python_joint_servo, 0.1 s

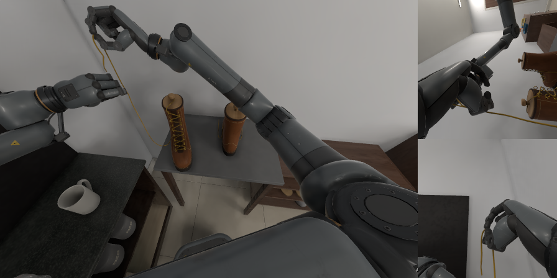R joints 64 28 -31 87 127 -21 -20, 624 150 530, -7 98 -18, 52 19 83, 0, tips 17 39 108, 24 51 109, 6 45 65, -13 42 58. L joints 54 91 -64 112 21 42 16, 571 135 397, 67 -64 -37, 42 74 -52, 3, tips 18 -32 108, 25 -60 109, 6 -44 75, -13 -40 67. Torso joints 633. Base. Camera 125 -21 629, 62 -17 -76, -27 -96 0
right.servo_j([1.118, 0.488, -0.536, 1.519, 2.213, -0.374, -0.351])
right.gripper.move(0.000)
right.move_thumb(0.017, 0.039, 0.108)
right.move_index(0.024, 0.051, 0.109)
right.move_middle(0.006, 0.045, 0.065)
right.move_ring(-0.013, 0.042, 0.058)
left.servo_j([0.943, 1.580, -1.122, 1.952, 0.358, 0.729, 0.283])
left.gripper.move(0.003)
left.move_thumb(0.018, -0.032, 0.108)
left.move_index(0.025, -0.060, 0.109)
left.move_middle(0.006, -0.044, 0.075)
left.move_ring(-0.013, -0.040, 0.067)
torso.move(0.633)
base.move(0.000, 0.000, 0.000)

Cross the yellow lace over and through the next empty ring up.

right.servo_j([0.992, 0.434, -0.456, 1.491, 2.241, -0.493, -0.507])
right.move_thumb(0.018, 0.045, 0.105)
right.move_index(0.024, 0.046, 0.106)
left.servo_j([0.947, 1.564, -1.126, 1.944, 0.353, 0.722, 0.282])
left.move_index(0.025, -0.061, 0.109)
left.move_ring(-0.013, -0.041, 0.067)
